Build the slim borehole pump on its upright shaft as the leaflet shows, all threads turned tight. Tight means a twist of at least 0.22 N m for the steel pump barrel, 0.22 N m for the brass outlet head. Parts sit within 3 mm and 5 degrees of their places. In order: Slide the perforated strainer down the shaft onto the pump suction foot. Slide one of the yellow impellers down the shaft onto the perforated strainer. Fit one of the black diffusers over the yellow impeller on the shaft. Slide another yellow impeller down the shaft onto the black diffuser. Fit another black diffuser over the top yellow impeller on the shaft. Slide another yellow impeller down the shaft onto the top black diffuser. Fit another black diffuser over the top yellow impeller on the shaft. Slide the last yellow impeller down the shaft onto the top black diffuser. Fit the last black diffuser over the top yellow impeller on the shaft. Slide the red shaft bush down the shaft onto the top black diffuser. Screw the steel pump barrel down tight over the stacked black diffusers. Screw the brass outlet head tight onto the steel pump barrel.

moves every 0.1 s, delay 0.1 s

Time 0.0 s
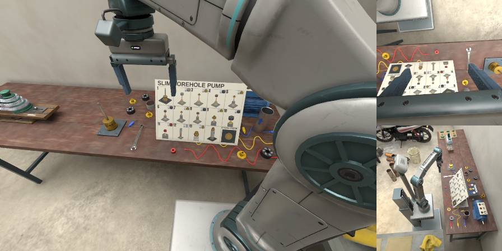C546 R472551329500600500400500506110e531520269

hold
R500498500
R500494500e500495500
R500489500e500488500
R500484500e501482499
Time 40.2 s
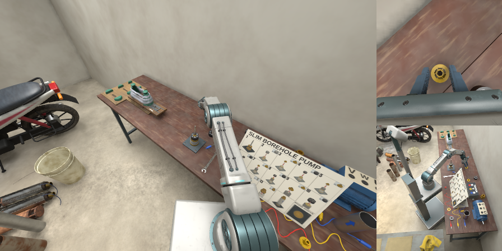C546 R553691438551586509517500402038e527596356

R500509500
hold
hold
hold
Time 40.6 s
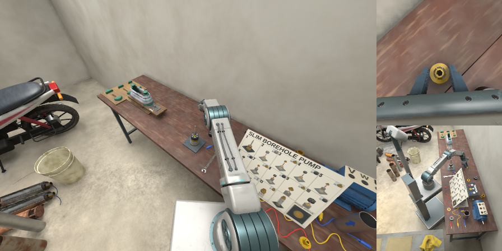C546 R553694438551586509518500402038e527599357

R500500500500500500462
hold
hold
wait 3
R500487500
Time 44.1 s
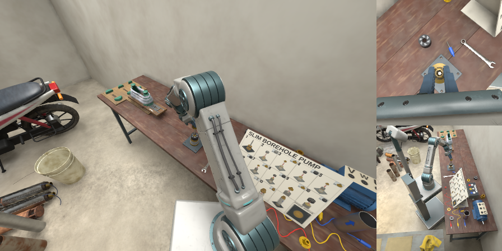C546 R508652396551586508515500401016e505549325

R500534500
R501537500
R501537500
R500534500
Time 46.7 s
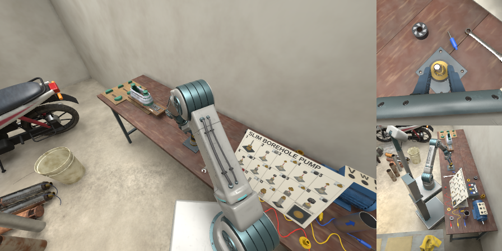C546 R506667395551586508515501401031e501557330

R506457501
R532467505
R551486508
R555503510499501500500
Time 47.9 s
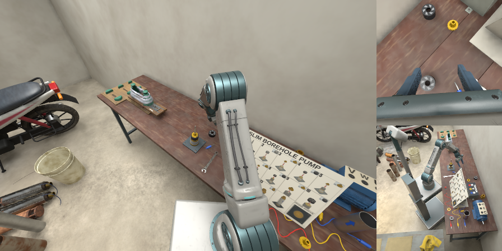C546 R556662406551586505511500401070e527555337

R554516512501501500500e523516515
R555517512
R555517511
R555516511500501500500
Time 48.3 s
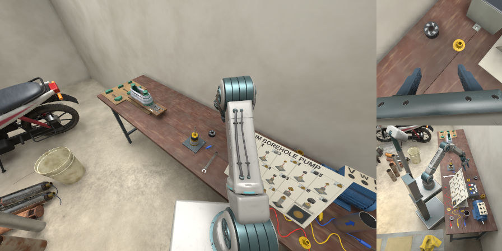C546 R576669410551586505510500401070e534560341

R555515511
R553515512
R547516511
R538518509
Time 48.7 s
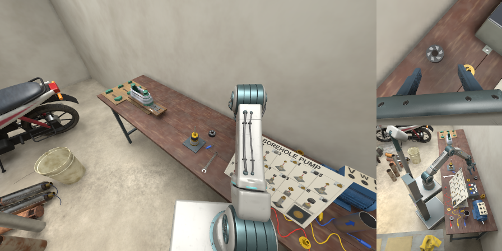C546 R598675415551586505509500400070e548569346

R523519505
R510518503
R502511501
hold
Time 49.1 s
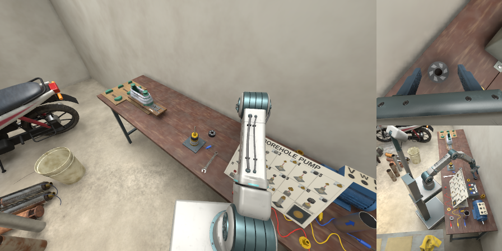C546 R609683417551586504509500400070e555578349

hold
R499500500500501500500
hold
hold
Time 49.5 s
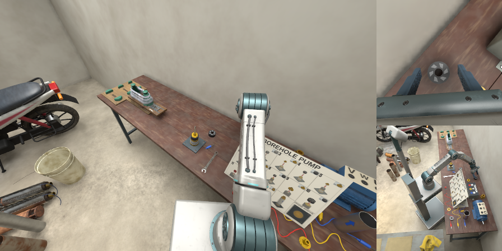C546 R610684417551586504509500400070e555579350

R502513501
R503525503
R503528502
R501521501
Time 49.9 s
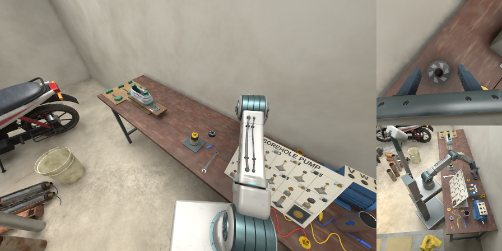C546 R610689418551586504508500400070e556583351

R500514499
R500509500
hold
R500501500
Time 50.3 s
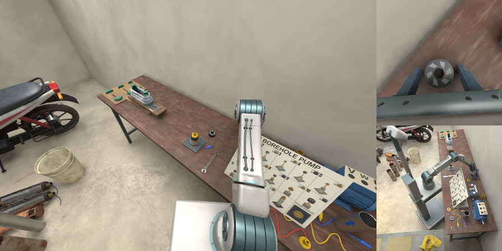C546 R610696418551586504508500400070e556588353

R500500500500500500475
hold
hold
hold
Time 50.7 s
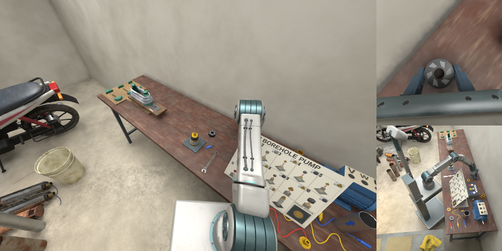C546 R610696418551586504508500400051e556589353

hold
R500499500500500500492
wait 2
R500500500
R500498500
R500487500
R497474499
R484465496
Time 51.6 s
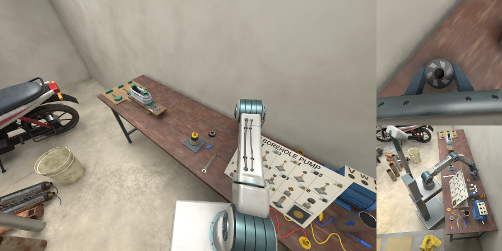C546 R610693418551586504508500400051e556585351

R469464493
R456467491500501500500
R451472489500502500500
R450476488
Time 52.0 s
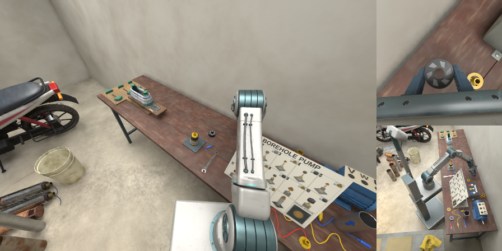C546 R599680416551586505508500400051e549573348

R449477488499502500500
R449477488499502500500
R448477488500502500500
R448478488500502500500
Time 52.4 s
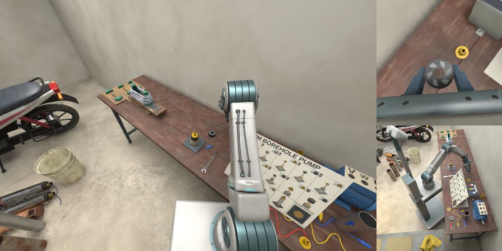C546 R578670411551586503506500400051e536562343

R448478488500502500500
R448479489499502500500
R447480488499503500500
R447481488e474490485
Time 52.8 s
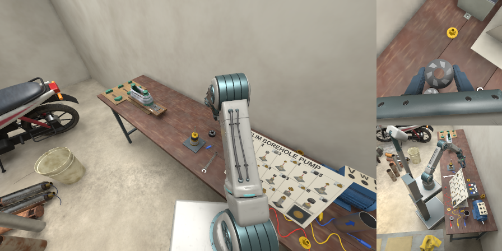C546 R557661406551586502503500400051e525555337

R447481488500502500500
R447481488500503500500
R447481489500503500500
R448480489500502500500
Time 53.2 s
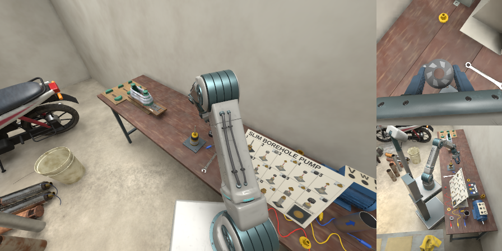C546 R535653401552586500499500400051e515550330

R450480489500502500500
R456484490500502500500
R464493492
R479506495
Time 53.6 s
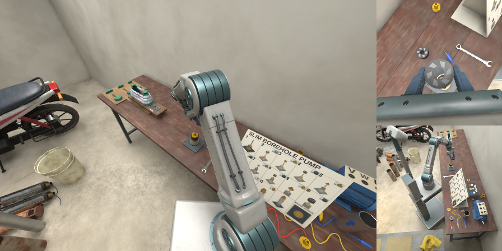C546 R514645396552586499496501400051e508549326

R493514498
R500512500
hold
hold
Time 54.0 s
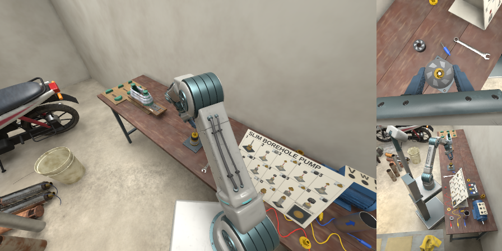C546 R508649395552586498496500400051e505551326

hold
R501506501
R501514501
R501524501
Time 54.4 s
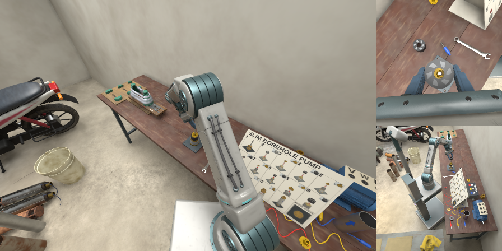C546 R508650395552586498496500400051e505552328

R500531500
R500535500
R500534500
R500526500
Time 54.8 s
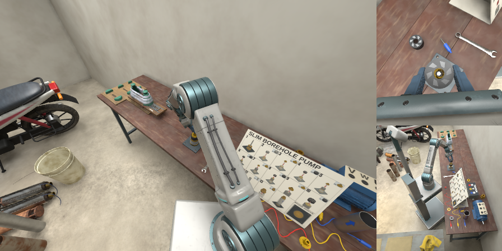C546 R509661395552586498496500400051e503557331

R500518500
R500512500
R500512500
R500511500
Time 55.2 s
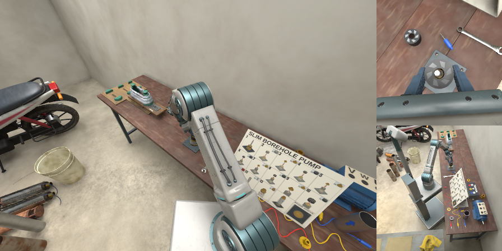C546 R509670395552586498496500400051e501561334

R500509500
R500505500
hold
hold
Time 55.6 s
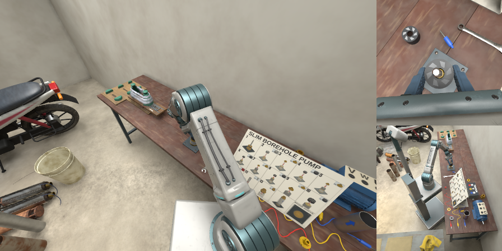C546 R509673395552586498496500400051e501564335

R500501500
R500500500500500500516
hold
hold
hold
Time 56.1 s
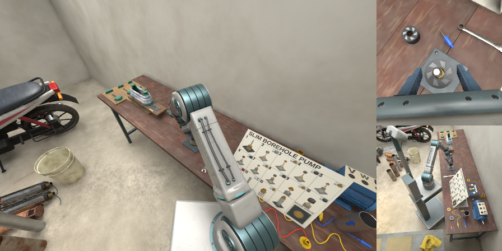C546 R508674395552586498496500400067e501564335

R499497500
R493488501
R487476501
R487467500
R496467500500501500500
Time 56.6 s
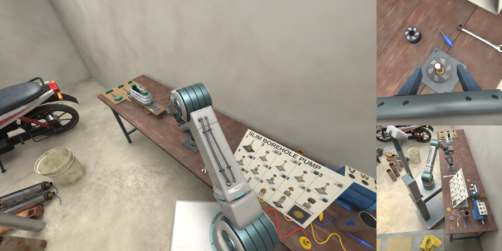C546 R506669395552586498496500400067e500562334

R520484500500502500500
R544503499500502500500
R558512498500502500500
R560510498500502500500
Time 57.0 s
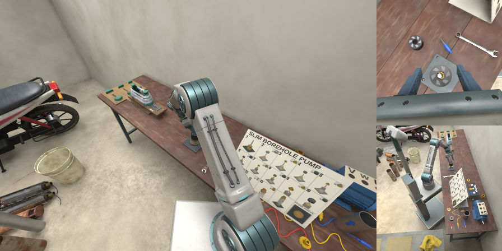C546 R513662395552586497494500400067e505556332

R559509498500503500500
R558509498500503500471e521498506
R559510499500502500500e521500507
R558510499500502500500
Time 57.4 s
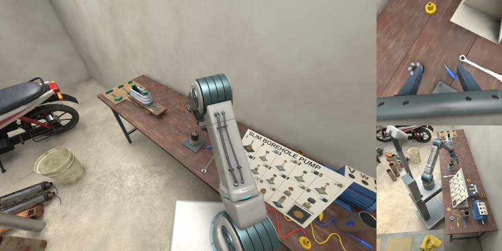C546 R540667395551586495490500400041e516555335

R559511498500502500500
R559511498500502500500
R558511498500502500500
R558511498500502500500
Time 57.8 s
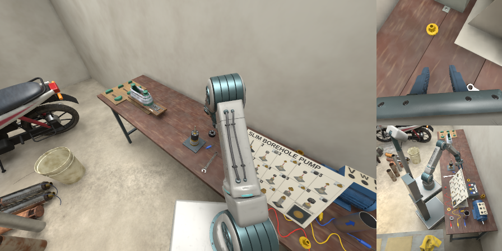C546 R565671394551586493487500401038e528557339

R558510499500502500500
R557510499500502500500
R550511499500502500500
R541514499
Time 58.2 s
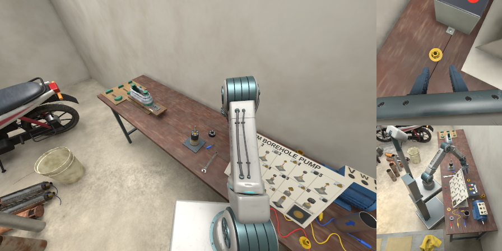C546 R585675394551586492485500401038e537560341

R525517500501501500500
R511518500
R502512500
hold
